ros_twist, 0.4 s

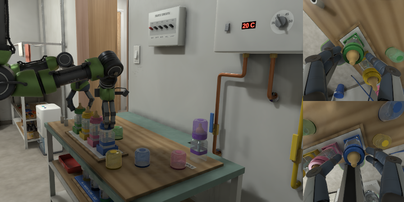R 402 -199 145, 0 -1 -100, -25 -97 1, 58, tips 0 -38 145, 12 37 147, -12 38 147. L 400 98 145, -1 3 -100, 76 -64 -3, 59, tips 0 38 145, 12 -37 147, -12 -38 147. Base. Camera 11 -1039 400, 57 80 -18, 81 -58 2

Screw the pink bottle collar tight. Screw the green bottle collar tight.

right_twist: {linear: {x: 0.001, y: 0.001, z: 0.106}, angular: {x: 0.00, y: 0.00, z: 0.00}}
right_gripper: {position: 0.058}
right_thumb: {thumb_x: 0.000, thumb_y: 0.000, thumb_z: 0.000}
right_index: {index_x: 0.000, index_y: 0.000, index_z: 0.000}
right_middle: {middle_x: 0.000, middle_y: 0.000, middle_z: 0.000}
left_twist: {linear: {x: -0.001, y: 0.001, z: 0.105}, angular: {x: 0.00, y: 0.00, z: 0.00}}
left_gripper: {position: 0.059}
left_thumb: {thumb_x: 0.000, thumb_y: 0.000, thumb_z: 0.000}
left_index: {index_x: 0.000, index_y: 0.000, index_z: 0.000}
left_middle: {middle_x: 0.000, middle_y: 0.000, middle_z: 0.000}
cmd_vel: {linear: {x: 0.000, y: 0.000}, angular: {z: 0.000}}
